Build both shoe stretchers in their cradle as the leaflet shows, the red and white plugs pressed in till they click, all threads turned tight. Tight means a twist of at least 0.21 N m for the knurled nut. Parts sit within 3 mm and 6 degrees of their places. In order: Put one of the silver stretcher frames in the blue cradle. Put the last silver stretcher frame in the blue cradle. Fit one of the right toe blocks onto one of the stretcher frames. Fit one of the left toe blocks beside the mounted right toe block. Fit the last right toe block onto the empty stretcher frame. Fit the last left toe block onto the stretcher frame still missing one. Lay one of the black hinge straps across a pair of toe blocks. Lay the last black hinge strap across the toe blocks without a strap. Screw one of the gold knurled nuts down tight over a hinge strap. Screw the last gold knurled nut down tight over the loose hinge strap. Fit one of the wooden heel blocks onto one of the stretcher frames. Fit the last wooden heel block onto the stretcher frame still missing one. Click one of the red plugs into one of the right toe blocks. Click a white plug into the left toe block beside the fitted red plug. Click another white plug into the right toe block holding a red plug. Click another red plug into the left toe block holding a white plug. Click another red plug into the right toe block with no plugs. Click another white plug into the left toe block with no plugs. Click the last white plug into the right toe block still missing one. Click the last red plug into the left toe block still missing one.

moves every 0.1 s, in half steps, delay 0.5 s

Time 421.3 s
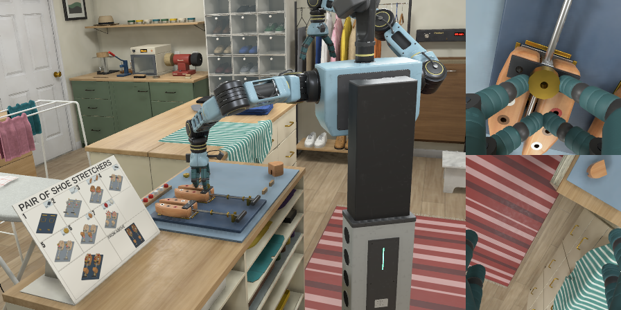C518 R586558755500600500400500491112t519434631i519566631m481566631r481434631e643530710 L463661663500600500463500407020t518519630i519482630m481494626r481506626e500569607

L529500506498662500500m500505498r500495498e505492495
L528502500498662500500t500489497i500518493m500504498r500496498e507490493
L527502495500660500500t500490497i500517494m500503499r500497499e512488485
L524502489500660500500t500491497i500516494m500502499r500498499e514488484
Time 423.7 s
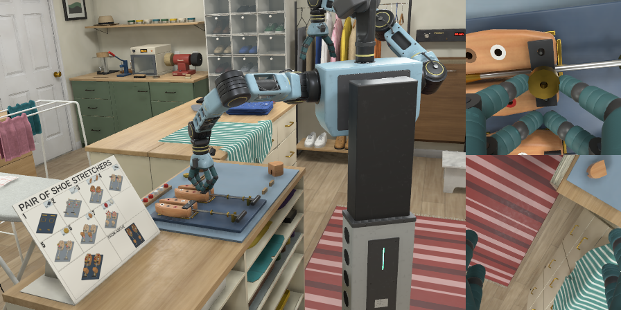C518 R586558755500600500400500491112t519434631i519566631m481566631r481434631e643530710 L464662657500600500577500437021t518519630i519482631m481492627r481508627e501562607

hold
Lt500494499i500511497m500501500
L504502503500502500500t500498500i500504499m500500501r500500501
L504502503500500500500t500501500i500499500m500498500r500502500
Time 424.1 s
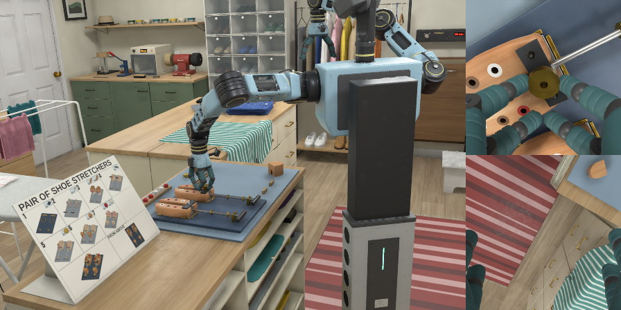C518 R586558755500600500400500491112t519434631i519566631m481566631r481434631e643530710 L463662658500600500562500421021t518519631i519482631m481492627r481508627e500563608

L508502499500474500500t500503500i500497500m500496500r500504501
L511502495500438500500t500504500i500496500m500495500r500505500
L517500494500400500500e510502489
L521500495500374502500t500501500e512504485
L525500497500358500500m500494502r500507502e512506485
L526502499500352500500m500492503r500509503e512502485
L528502504500348500500m500491503r500509503e510504489
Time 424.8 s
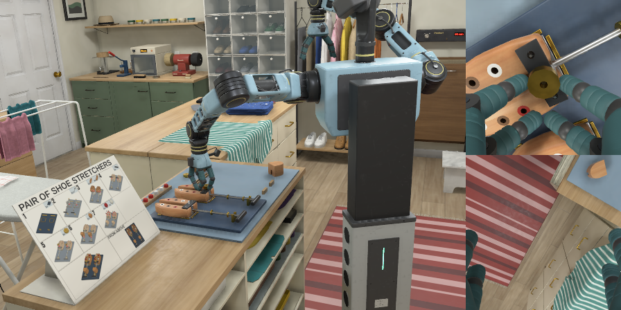C518 R586558755500600500400500491112t519434631i519566631m481566631r481434631e643530710 L463662658500600500566500425026t519521631i519479631m481490627r481510628e500562608

L527502508498348500500e507504491
L524502513498348500500m500496501r500504501e505506493
L524502517500348500500t500501500e503508494
L519502521500348500500m500498500e501512496
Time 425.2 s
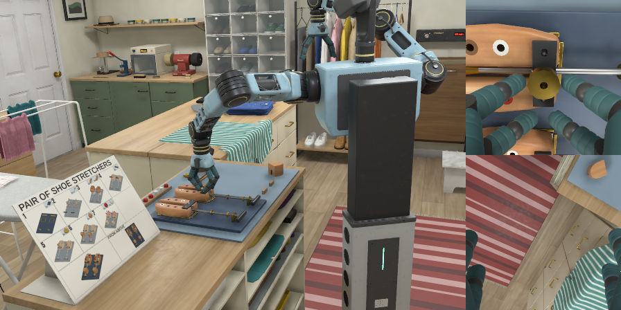C518 R586558755500600500400500491112t519434631i519566631m481566631r481434631e643530710 L466661656500600500598500481030t519523631i519477631m481485629r481515628e502562606

L517502524500348500500e498512500
L513502526500348500500e498514498
L506500527500348500500e496516501
L501500526500348500500e496518501
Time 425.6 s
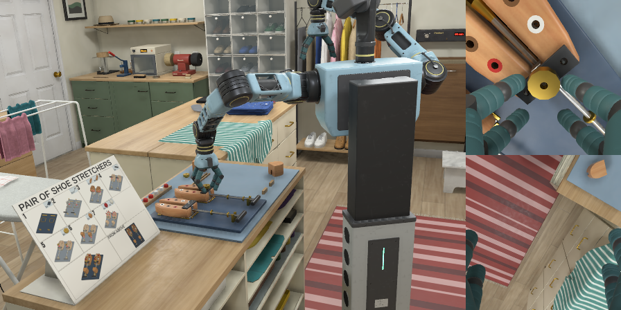C518 R586558755500600500400500491112t519434631i519566631m481566631r481434631e643531710 L469662657500600500582500558030t519523631i519477631m481478631r481523631e502562606

L497502526500348500500e493518505
L493502525500348500500e493518505
L489502523500348500500e493518507
L485502518500348500500e496518503
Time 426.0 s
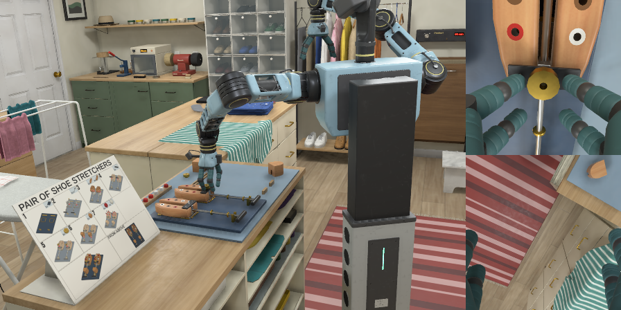C518 R586558755500600500400500491112t519434631i519566631m481566631r481434631e643530710 L471662661500600500504500600031t519524631i519477631m481476631r481523631e501564606

L482502514500348500500e498518500
L481500510500348500500e498516502
L479500505500348500500e500514498
L482500502500348500500e503514496
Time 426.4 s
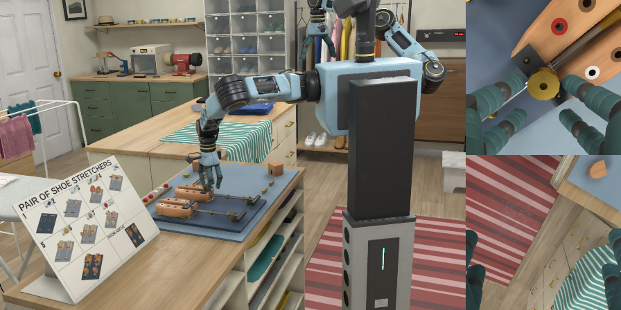C518 R586558755500600500400500491112t519434631i519566631m481566631r481434631e643530710 L470662664500600500437500578031t519524631i519477631m481476631r481523631e499566608

L482500496500348500500e503512496
L483502492500350500500e508512489
L486502486498350500500e508510489
L490502483500348500500e510510487
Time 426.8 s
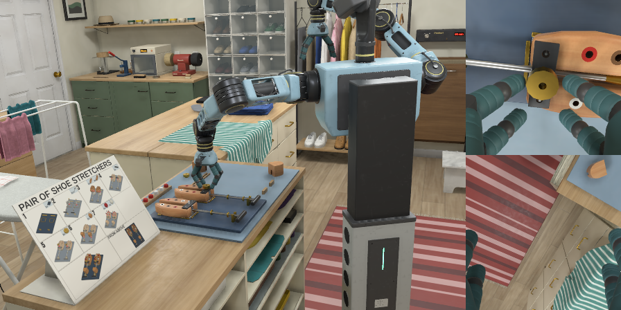C518 R586558755500600500400500491112t519434631i519566631m481566631r481434631e643530710 L467662665500600500400500498031t519524631i519477631m481476631r481523631e499568609

L494502481500350500500e512508485
L498502482500360500500t500496499i500507498m500506498r500494498e512508485
L500502484500380500500t500496500i500505500m500504500r500496500e512508485
L501500490500420500500t500496500m500504500r500496500
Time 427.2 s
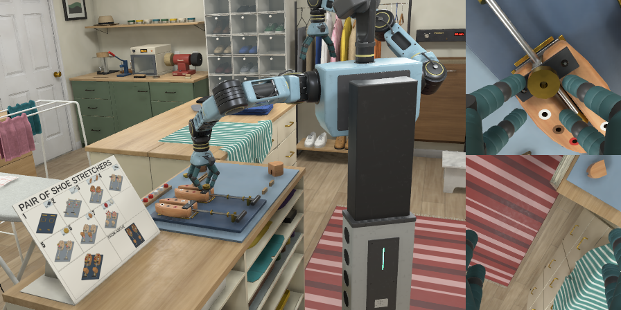C518 R586558755500600500400500491112t519434631i519566631m481566631r481434631e643530710 L464662664500600500426500433031t519524631i519477631m481476631r481523631e499569608

L502500498500464500500t500497501i500498501m500503501r500497501
L503500506500520500500t500498499i500505498m500503499r500497499
L504502515500566500500t500493497i500514495m500511496r500489496e495504505
L505502521498608500500t500488495i500523491m500518492r500482492e493504509
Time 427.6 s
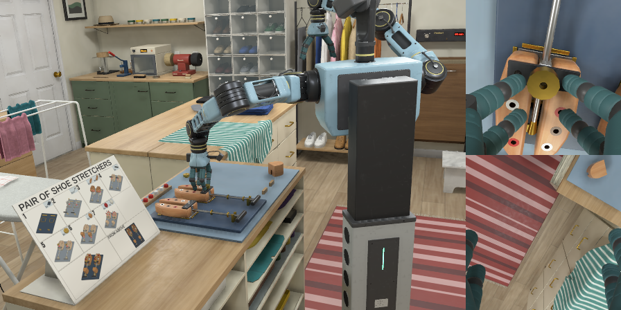C518 R586558755500600500400500491112t519434631i519566631m481566631r481434631e643530710 L462662661500600500495500400027t519522630i519479630m481479630r481521630e500570606

L509502525498636500500t500487496i500523491m500517493r500483493e493504507
L515500526498652500500t500486496i500523491m500512495r500488495e493502509
L519500523500658500500e495498505
L522502519500660500500i500522491m500507497r500492497e497496504
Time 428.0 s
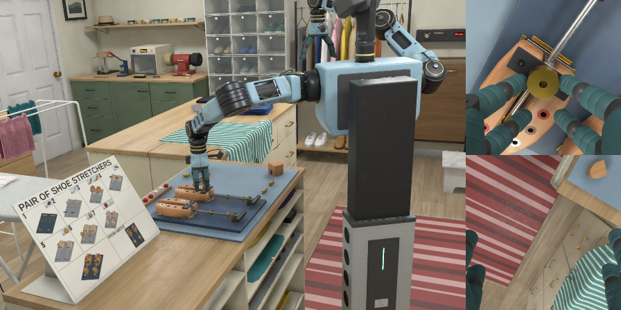C518 R586558755500600500400500491112t519434631i519566631m481566631r481434631e644530710 L462662660500600501507501400023t519520630i519480631m481484629r481515630e501569606

L526502516500662500500t500488496i500520492m500506498r500494498e500496500
L527502510500662500500t500490497i500518493m500503499r500497499e502494498
L528502504500662500500t500491497i500516494m500502499r500499499e507492491
L529502498500662500500t500493498i500514495m500501500r500501500e510490489
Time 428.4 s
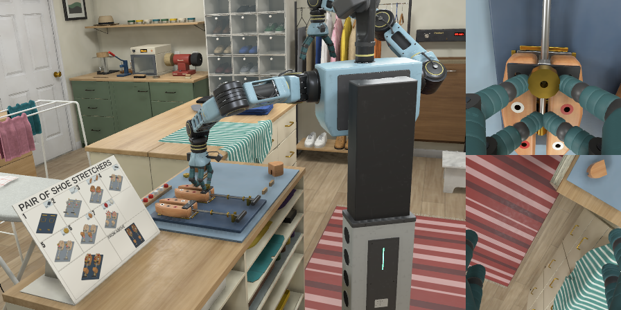C518 R586558755500600500400500491112t519434631i519566631m481566631r481434631e643530710 L463662664500600500437500423020t519518630i519482631m481494626r481506626e499569608

L527502494500662500500t500494498i500513496m500499500r500501500e512488487
L524502489500662500500i500512496e514486484
L520502485498662500500m500498500r500501500e514486484
L517502482498662500500i500513496m500500501r500499500e514486486
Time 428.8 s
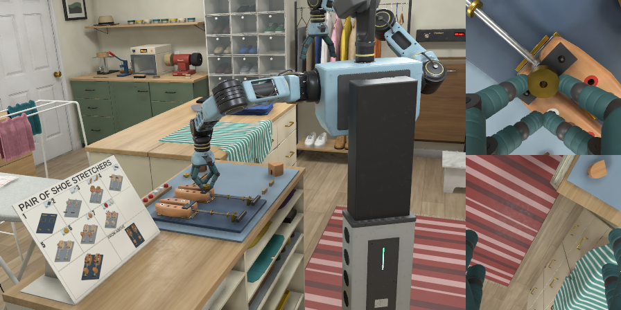C518 R586558755500600500400500491112t519434631i519566631m481566631r481434631e643530710 L467662666500600500400500498021t519518630i519481631m481493627r481506627e498568609

L511502479500662500500e516486484
L505502478500662500500t500492498i500515495m500502500r500498500e516488484
L501502478500662500500i500514495m500502499e514488488
L495502479500662500500t500493498i500513496m500501499r500500499e511488489
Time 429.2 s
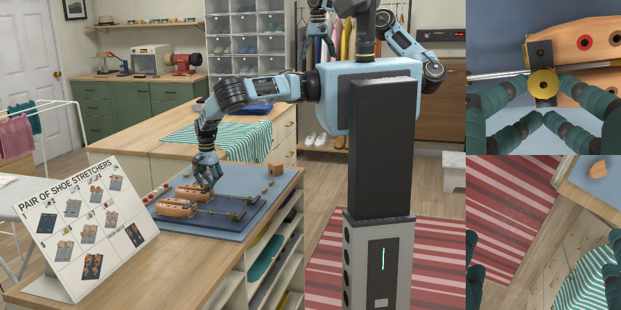C518 R586558755500600500400500491112t519434631i519566631m481566631r481434631e643530710 L470662664500600500426500567021t519519630i519481631m481492627r481508627e500566608

L490502481500662500500t500494498i500511496m500499500r500502500e512492487
L486502484500662500500i500510497m500497501r500503501e507496493
L483502488500662500500t500494498i500509497e505500495
L481502493500662502500t500493498i500511496m500499500r500499500e500502500
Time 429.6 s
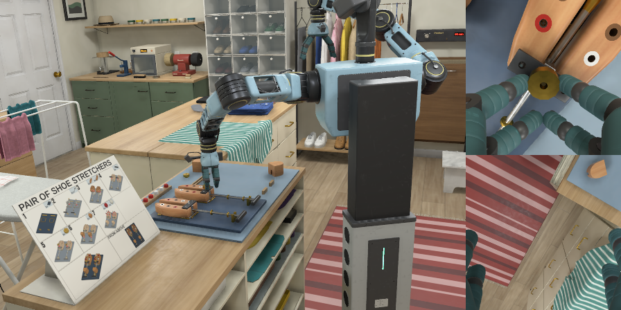C518 R586558755500600500400500491112t519434631i519566631m481566631r481434631e643531710 L471662660500600500514500599021t519519631i519482631m481492628r481507627e501563606

L478502499500662502500t500492498i500513496m500502499r500498499e498506502
L477502505498662502500m500503499r500497499e493506507
L479502509498660500500i501513495e491508509
L482502514498650500500r500499500e491512507
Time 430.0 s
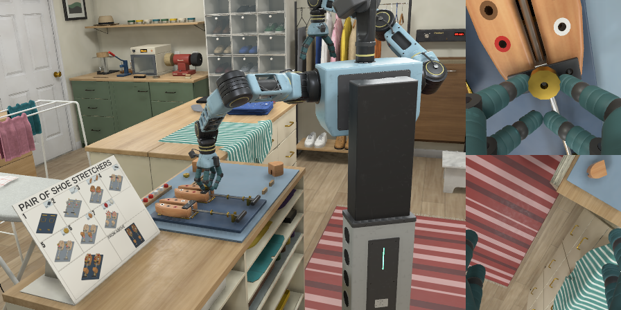C518 R586558755500600500400500491112t519434631i519566631m481566631r481434631e643530710 L470662657500600500579500562021t519519631i519482631m481491628r481509628e502562606

L486502514500630500500t499493498i501511496m500499500r500501500e493512505
L492502513500590500500t499494498e496514501
Li501510497m500498501r500502501e498510500
L501502504500522502500i501510497
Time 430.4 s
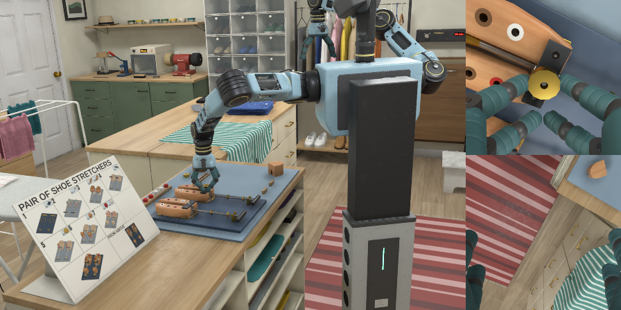C518 R586558755500600500400500491112t519434631i519566631m481566631r481434631e643531710 L466662656500600500598500480021t519519631i519482631m481492627r481507627e501562607

Lt500493498i501511496m500501500r500500501
Li501512496r500499499
Li501512496r500499499
Lt500495499i501509497
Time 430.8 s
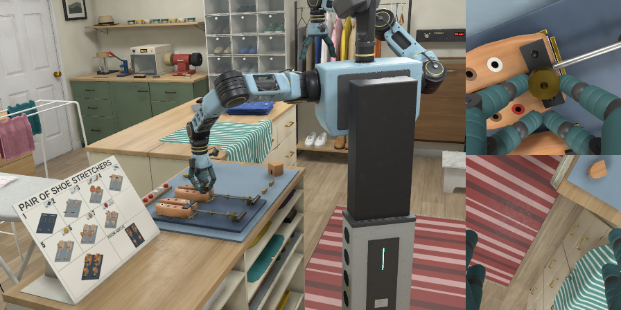C518 R586558755500600500400500491112t519434631i519566631m481566631r481434631e643530710 L463662658500600500566500425021t518519631i519482631m481491627r481508627e500563608

L504502503498502500500t500498499i500503499m500499500r500501500
L504502503498498500500t500501500i500499500m500498500r500502501
L506502501500472500500t500503500i500497500m500496500r500504501
L511502495500436500500t500505500i500496500m500495501r500505501
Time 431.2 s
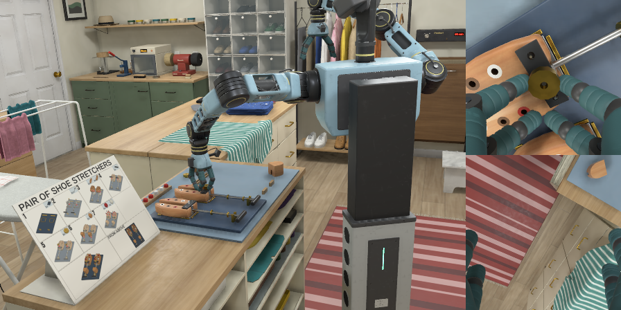C518 R586558755500600500400500491112t519434631i519566631m481566631r481434631e643530710 L463662658500600500561501421022t519519631i519481631m481492628r481508627e500563608

L517500494500396500500e512502485
L523500493500368500500t500501500m500492501r500508501e514502484
L527500495500352500500m500491502r500509502e514504484
L528502500500346500500m500492502r500508502e512502485
L528502504500344500500m500494502r500506502e510504487
L527502510500344500500e508508489
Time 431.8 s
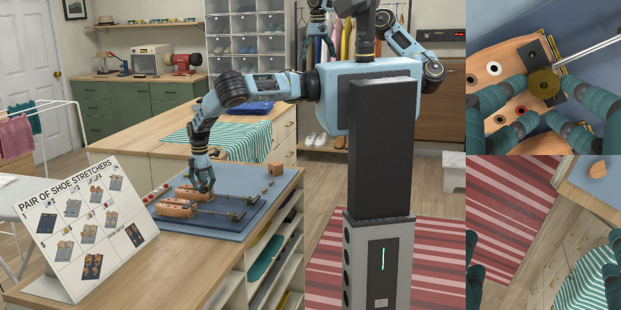C518 R586558755500600500400500491112t519434631i519566631m481566631r481434631e643530710 L464662657500600500579500439030t519524631i519477631m481487628r481512628e500562608

L526502516500342500500e505508493
L524502519500342500500e503512494
L519500523500342500500r500501500e500512498
L515500526500342500500e498514498
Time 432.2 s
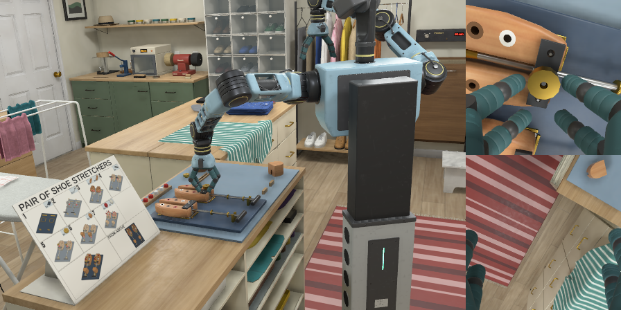C518 R586558755500600500400500491112t519434631i519566631m481566631r481434631e643530710 L468662656499600500599500514030t519523631i519476631m481479630r481521630e502562606

L510502528500342500500e496514501
L504502529500342500500e494518503
L498502528500342500500e493518505
L495502526500342500500e493518505
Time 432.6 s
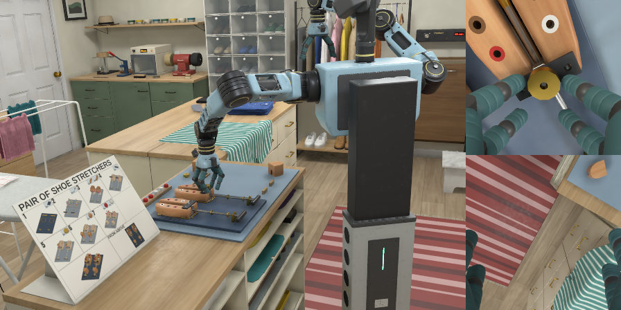C518 R586558755500600500400500491112t519434631i519566631m481566631r481434631e643531710 L470662658499600500563500577030t519523631i519476631m481477631r481523631e502563606

L491502525500342500500e493518505
L487502520500342500500e496518503
L482502516500342500500e496518503
L480500512500342500500e498516502
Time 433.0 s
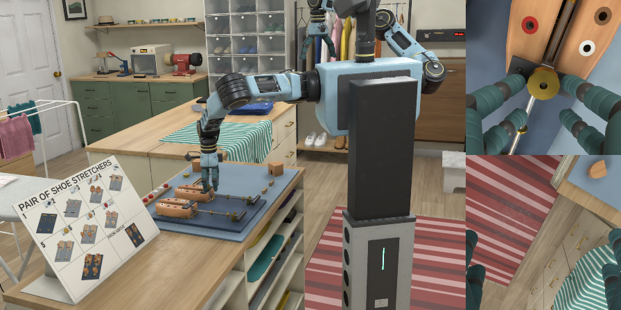C518 R586558755500600500400500491112t519434631i519566631m481566631r481434631e643530710 L471662662500600500474500596031t519523631i519476631m481477631r481524631e501565607

L479500507500342500500e500514498
L480500501500342500500e503514494
L480502497500342500500e505514491
L481502491500346500500i500501500m500501500r500499500e508512489
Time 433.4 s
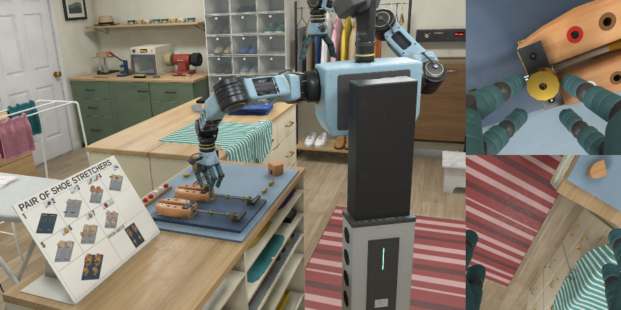C518 R586558755500600500400500491112t519434631i519566631m481566631r481434631e643531710 L469662665500600500415500553031t519523631i519476631m481477631r481524631e499567608

L485502488500356500500t500496499i500507498m500507498r500493498e507510491
L489502489500376500500t500496500i500505500m500505500r500495500e507508491
L495500493498416500500i500504500m500504500r500496500e507506491
L500502498498462500500t500502501i500499501m500499501r500501501
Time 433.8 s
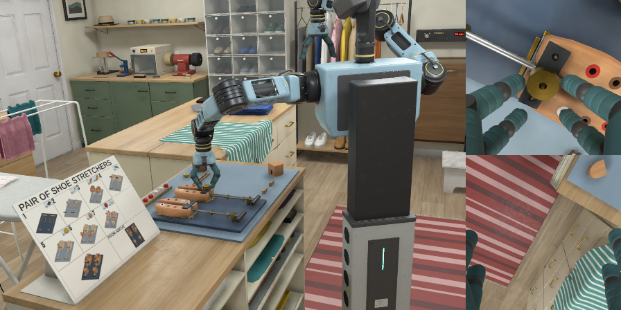C518 R586558755500600500400500491112t519434631i519566631m481566631r481434631e643530710 L465662665500600500404500472031t519523631i519476631m481477631r481524631e499569609

L505502505498518500500t500496499i500508498m500506498r500493498
L509502511500564500500t500491497i500516494m500514494r500485494
L514502516500606500500t500490496i500517493m500515494r500485494e498500502
L520502517500632500500i500516494m500510496r500491496
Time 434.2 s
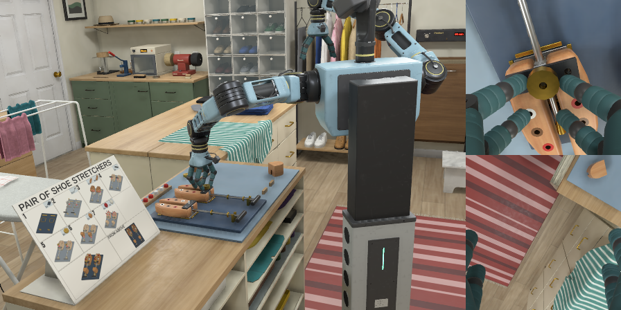C518 R586558755500600500400500491112t519434631i519566631m481566631r481434631e643531710 L463662663500600501449501414025t518521630i519479631m481481630r481519630e499570608

L524500515500648500500t500491497i500518493m500506498r500495498e503498496
L527502512500654500500t500489496i500520492m500506497r500494497e502496498
L527500506500656500500i500521491m500507497r500493497e507496491
L528500500500656500500t500486496i500523491m500509496r500491496e510492489
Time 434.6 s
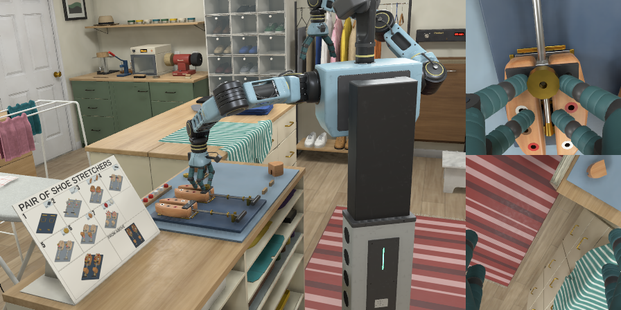C518 R586558755500600500400500491112t519434631i519566631m481566631r481434631e643531710 L463662664500600500436500423022t518519630i519481631m481492627r481508627e499569609

L527500495500658500500r500491496e512490485
L525502491500658502500e512488487
L522502487500658502500t500487496i500521492m500508497r500492497e514486486
L518502482498658500500t500489496i500519492m500505498r500495498e514486484
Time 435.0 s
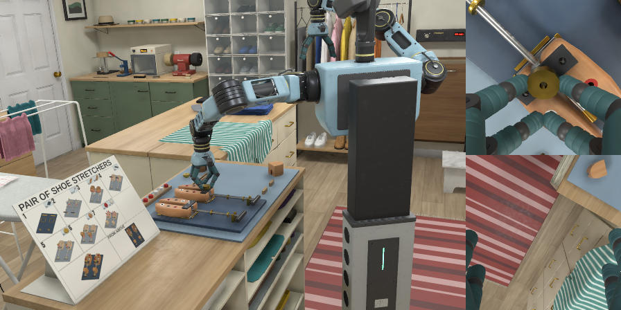C518 R586558755500600500400500491112t519434631i519566631m481566631r481434631e643531710 L466662665500600500402500482021t518519630i519481630m481494626r481506626e498568609

L513502480498656500500t500491497i500516494m500503499r500497499e514484486
L509502479498656500500t500492498i500514495m500501500r500499500e514486486
L503502478500656500500t500493498i500512496m500499500r500501500e514488488
L499502478500656500500t500494498i500511496m500499500r500501500e514490488
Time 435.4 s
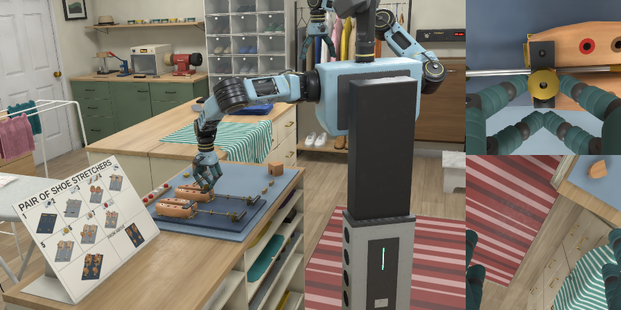C518 R586558755500600500400500491112t519434631i519566631m481566631r481434631e643530710 L470662664500600500421500561021t518518630i519481631m481494626r481506626e500566608

L494502481500644500500i500510497m500498501r500502501e511492489
L492502485498626500500e510496489
L495502491498588500500t500492498i500512496m500501500r500499500e507498491
L498502498t500491498i500513496m500503499r500497499
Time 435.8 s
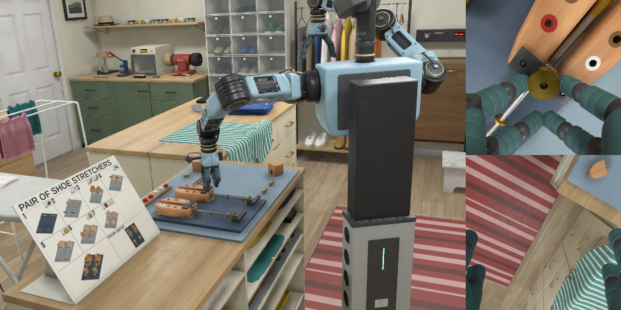C518 R586558755500600500400500491112t519434631i519566631m481566631r481434631e643530710 L472662660500600500504500600021t518519631i519481631m481493627r481507627e501564606

hold
Lt500495499i500508498m500498501r500502501
Lt500497499i500504499m500493502r500506502
Lm500494502r500506502
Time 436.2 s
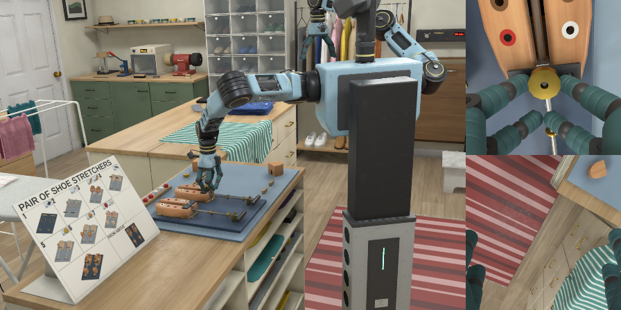C518 R586558755500600500400500491112t519434631i519566631m481566631r481434631e643530710 L470662657500600500567500574022t518520631i519482631m481492628r481509628e502562606

L502502502500504500500t500495499i500507498m500498501r500503501
L500502502500524500500t500491497i500513495m500506497r500495497
L496502499500546500500t500487495i500519492m500513494r500488494
L492502497500572500500r500488495
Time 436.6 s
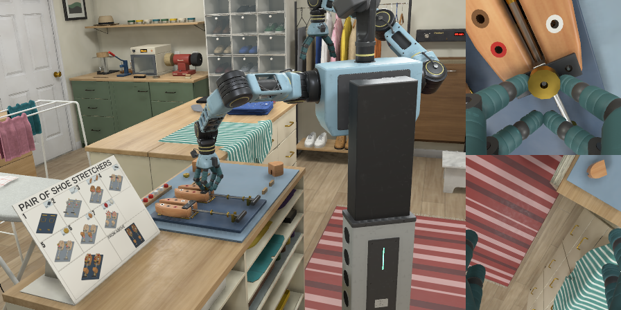C518 R586558755500600500400500491112t519434631i519566631m481566631r481434631e643530710 L470662657500600500574500568023t518520631i519481631m481491628r481509629e502562606

L490502497500588500500t500487496i500520493e503504496
L490502499500592500500t500486495i500522491m500509496r500491496e503506496
L490502501500584500500t500483494i500526489m500512494r500487494e503510494
L494502501500558502500t500487496i500520492m500507497r500493497
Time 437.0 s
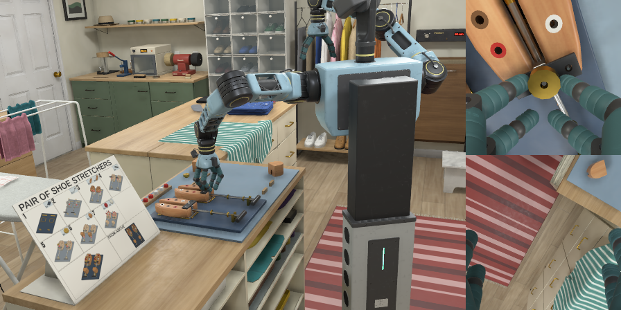C518 R586558755500600500400500491112t519434631i519566631m481566631r481434631e643530710 L470662657500600500577500563022t519520631i519481631m481491628r481510628e502562606

L497502504498534502500t500484495i500524490m500510495r500490495
Lt499481493i500527487m500514492r500486492
Lt499478491i500531484m500518490r500483490
L503502504500502500500t499476489i500534481m500521487r500480487
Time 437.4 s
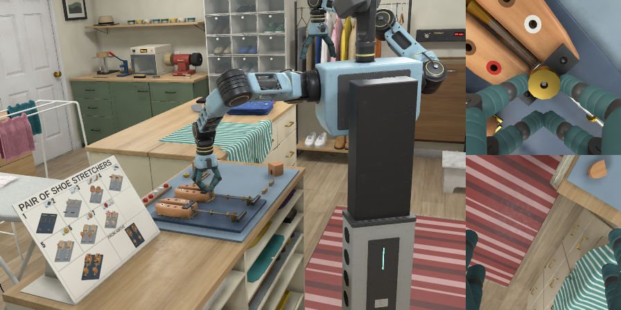C518 R586558755500600500400500491112t519434631i519566631m481566631r481434631e643530710 L468662656500600500598500519021t519519630i519482631m481494627r481506627e502561606

Lt500474487i500537477m500523484r500477484
Lt500473487i500539476m500524483r500475483
L501502504500506500500
L495500505500536500500t499474487
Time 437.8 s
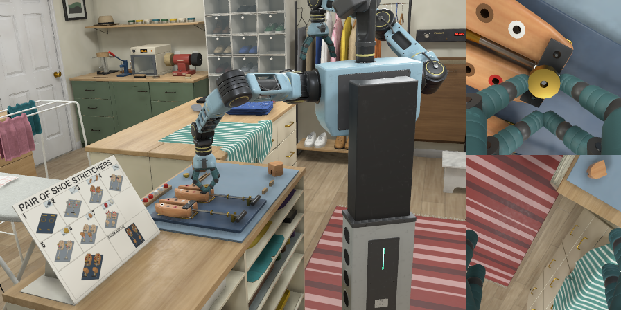C518 R586558755500600500400500491112t519434631i519566631m481566631r481434631e643530710 L467662656500600500600500505021t519519631i519482631m481495627r481506627e502562606

L491500507498572500500
L487502508498600500500e496508503
L485502510500610500500e496514501
L489502511500584500500
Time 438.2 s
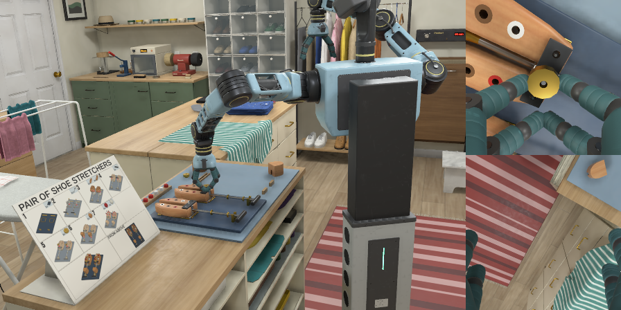C518 R586558755500600500400500491112t519434631i519566631m481566631r481434631e643530710 L467662656500600500600500504020t520518630i519482631m481495627r481505627e502562606

L496502512
Li501535478
L507504511500510500500t500483493i501527485m500521487r500479487
hold
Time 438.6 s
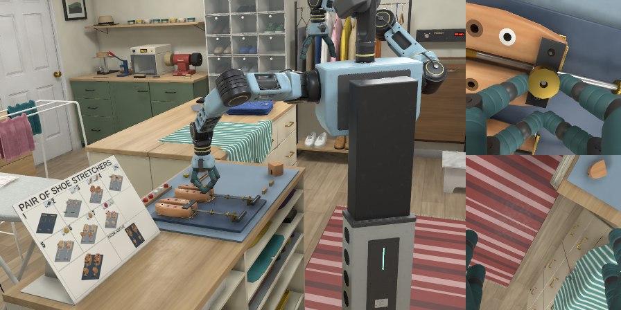C518 R586558754500600500400500491112t519434631i519566631m481566631r481434631e643531710 L465662656500600500593500463016t519517629i519484630m481495627r481505627e501562607

Li501527485
Lt499483493i501526485m500520488
Lt499487495i501520490m500515492r500485492
Lt500496498i500507497m500505497r500495497
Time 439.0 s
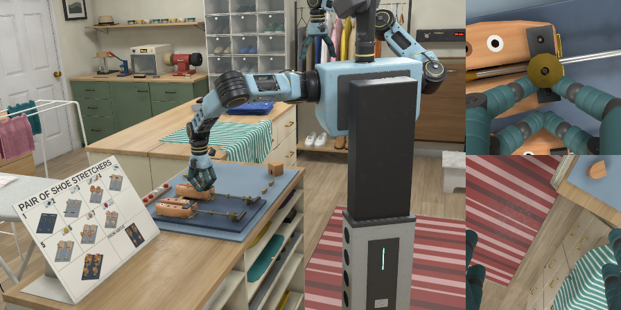C518 R586558754500600500400500491112t519434631i519566631m481566631r481434631e643531710 L464662656500600500583500445008t519513628i519489629m481495627r481505627e501562607

Lt500501500i500499500m500499500r500501500
Lt500503500i500497500m500497500r500503500
Lt500505501i500496500m500494501r500504500
L507504511t500513502i500488501m500481503r500513502
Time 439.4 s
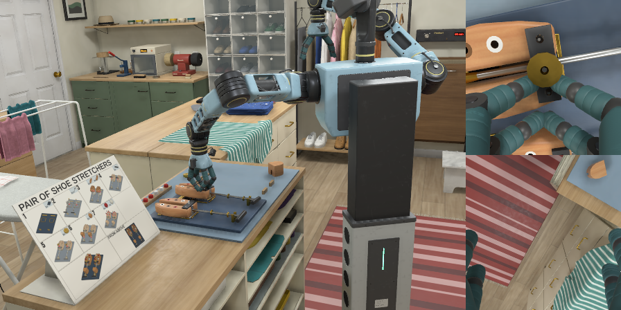C518 R586558754500600500400500491112t519434631i519566631m481566631r481434631e643531710 L463662656500600500582500443009t519514629i519488629m481495627r481507627e501562607

Lt500515502i500487501m500478504r500514503
Lt500513502i500487501r500513503
Lt500503501i500495501m500492502
Lt500497501i500500501m500498501r500505501
Lt500495500i500502500
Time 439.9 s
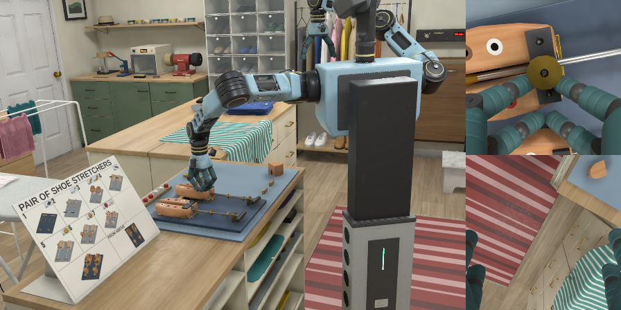C518 R586558755500600500400500491112t519434631i519566631m481566631r481434631e643531710 L464662657500600500582500443028t519523630i519479630m481485628r481515629e501562607

hold
hold
hold
L506500503
